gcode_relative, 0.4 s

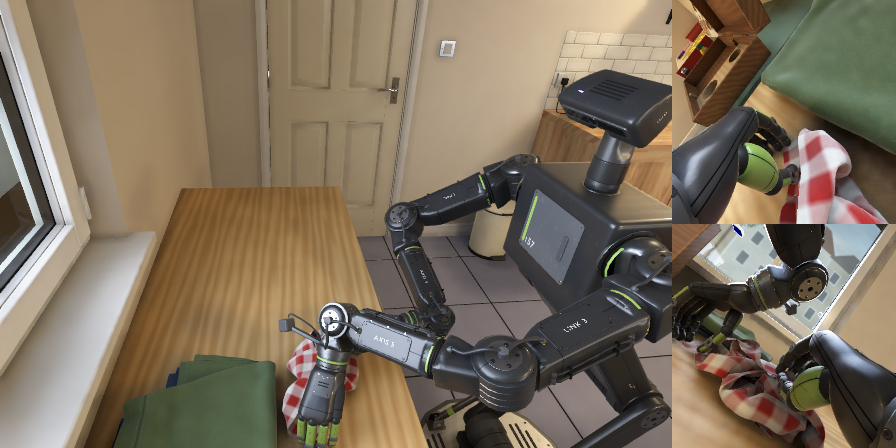R 523 30 861, 78 5 -63, 62 4 78, 0, tips 17 49 117, 21 60 123, 4 60 122, -13 63 122, -28 66 109. L 614 173 815, 0 -2 -100, -43 -90 2, 26, tips 15 -28 124, 21 -69 125, 4 -70 125, -12 -67 122, -28 -69 109. Base. Camera 693 672 1574, -17 -84 -51, -98 17 5

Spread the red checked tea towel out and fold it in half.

T1 G91 G1 X-4.4 Y-0.2 Z4.2
T1 M100 (thumb) 0.1 2.1 0.3
T1 M100 (index) -0.2 -3.5 -0.1
T1 M100 (middle) -0.2 -4.8 0.0
T1 M100 (ring) 0.0 -4.1 0.1
T1 M100 (little) 0.3 -4.2 0.0
T2 G91 G1 X-1.0 Y-3.4 Z0.0 A0.0 B0.0 C0.0 S0.0
T2 M100 (thumb) 3.0 -26.3 -12.6
T2 M100 (index) -1.1 16.3 -6.3
T2 M100 (middle) 0.0 9.3 -3.0
T2 M100 (ring) 0.0 3.4 0.0
T2 M100 (little) -0.1 2.8 0.0
